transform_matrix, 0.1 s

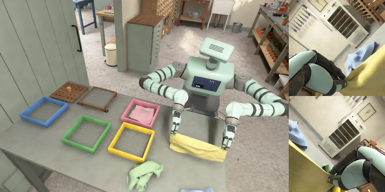R 677 -133 147, 37 0 -93, 93 0 37, 0, tips 12 34 104, 17 44 105, 3 43 104. L 676 118 147, 36 0 -93, -93 0 -36, 0, tips 14 -33 104, 18 -44 105, 4 -45 105. Base. Camera 1279 -128 858, -74 -22 -63, -32 95 4
right matrix: 0.002 0.931 0.366 0.677 1.000 -0.002 0.001 -0.133 0.002 0.366 -0.931 0.147; gripper: 0.000; thumb: 0.012 0.034 0.104; index: 0.017 0.044 0.105; middle: 0.003 0.043 0.104
left matrix: 0.000 -0.932 0.362 0.676 -1.000 0.001 0.002 0.118 -0.002 -0.362 -0.932 0.147; gripper: 0.000; thumb: 0.014 -0.033 0.104; index: 0.018 -0.044 0.105; middle: 0.004 -0.045 0.105
base: 0.000 0.000 0.000

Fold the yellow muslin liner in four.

right matrix: 0.001 0.921 0.390 0.670 1.000 -0.003 0.005 -0.133 0.006 0.390 -0.921 0.138; thumb: 0.014 0.045 0.099; index: 0.017 0.035 0.102; middle: 0.004 0.041 0.103
left matrix: 0.000 -0.922 0.387 0.670 -1.000 -0.001 -0.004 0.117 0.004 -0.387 -0.922 0.137; thumb: 0.014 -0.043 0.100; index: 0.017 -0.037 0.102; middle: 0.004 -0.042 0.103
